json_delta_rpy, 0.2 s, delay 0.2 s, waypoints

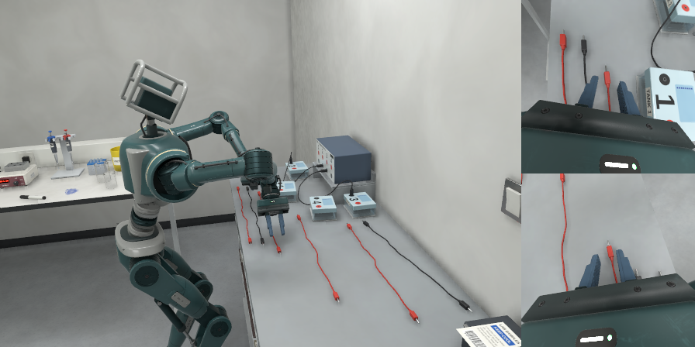R 355 -351 59, -18 -69 -70, -97 25 0, 30. L 464 96 50, 35 60 -71, 87 -50 0, 36. Base. Camera -166 -1569 765, 34 88 -34, 92 -38 -6

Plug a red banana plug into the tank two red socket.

{"right": {"position": {"x": 0.0, "y": -0.4, "z": -3.6}, "rotation": {"roll": 0.3, "pitch": -0.3, "yaw": 0.0}}, "left": {"position": {"x": -0.1, "y": 0.2, "z": 0.1}, "rotation": {"roll": 0.2, "pitch": -0.1, "yaw": -0.2}}}
